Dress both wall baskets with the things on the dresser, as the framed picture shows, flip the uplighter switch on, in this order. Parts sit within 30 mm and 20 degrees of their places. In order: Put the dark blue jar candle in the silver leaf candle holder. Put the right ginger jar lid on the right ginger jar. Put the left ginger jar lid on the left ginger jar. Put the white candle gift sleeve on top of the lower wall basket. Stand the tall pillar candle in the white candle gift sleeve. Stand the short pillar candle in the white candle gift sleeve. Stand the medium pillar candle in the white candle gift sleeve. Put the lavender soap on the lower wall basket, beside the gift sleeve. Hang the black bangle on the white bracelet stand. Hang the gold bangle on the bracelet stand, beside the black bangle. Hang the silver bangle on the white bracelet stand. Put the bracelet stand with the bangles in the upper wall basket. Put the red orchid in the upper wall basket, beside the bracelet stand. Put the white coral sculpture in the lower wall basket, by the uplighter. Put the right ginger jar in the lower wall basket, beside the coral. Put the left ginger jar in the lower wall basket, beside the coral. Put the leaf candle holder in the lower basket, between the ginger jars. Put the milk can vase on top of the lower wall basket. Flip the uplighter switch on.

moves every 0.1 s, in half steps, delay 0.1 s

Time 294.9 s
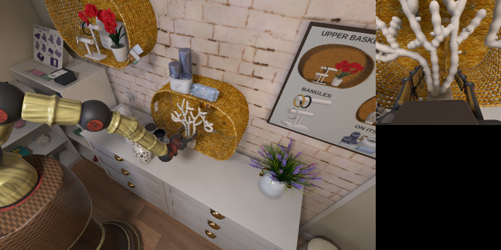C544 R506704447548526584587500451071e418598363

R526492550
R527492553
R529494553
R528496549
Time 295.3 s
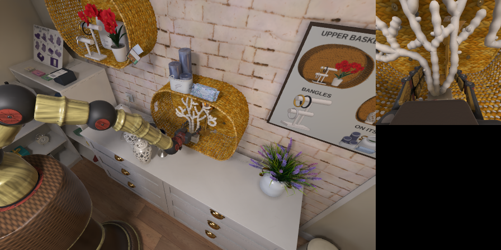C544 R512704458548526584587500451071e420603369

R523496544
R518498534
R510500523
R504500509
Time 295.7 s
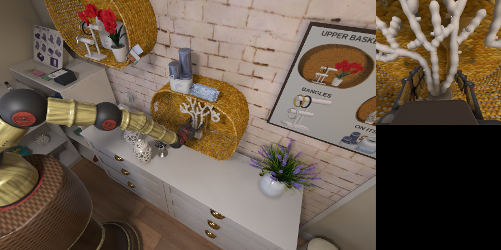C544 R518705468548526584587500451071e422609374

R498494501
hold
hold
hold
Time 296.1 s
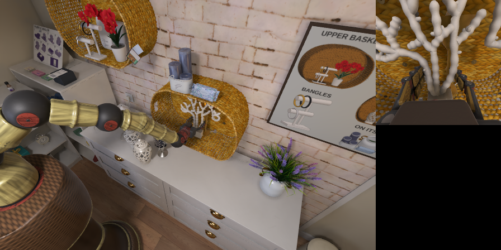C544 R519706469548526584587500450071e422610375

hold
R498496499
R496498499
R497500497
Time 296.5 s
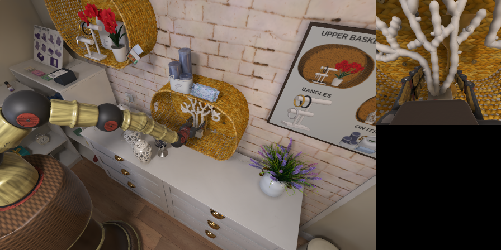C544 R519706469548526584587500450071e422611375

R496500499
R496500499
R496500499
R496500499
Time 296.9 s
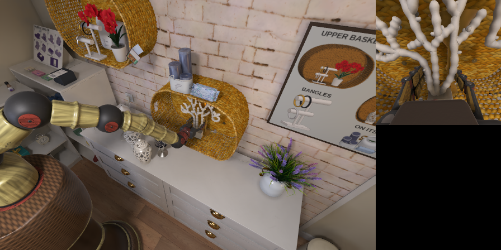C544 R519708469548526584587500450071e422612375

R496500499
R496494499
hold
hold
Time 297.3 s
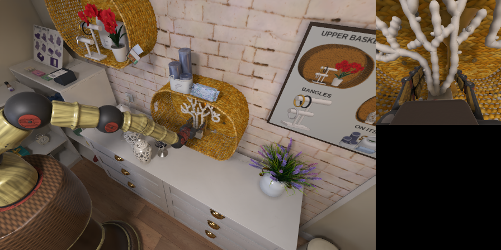C544 R519708469548526584587500450071e422613375

hold
hold
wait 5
R496494499500500500523
hold
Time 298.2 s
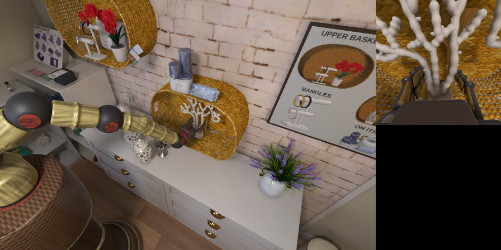C544 R519708469548526584587500450071e422613375

hold
hold
hold
hold
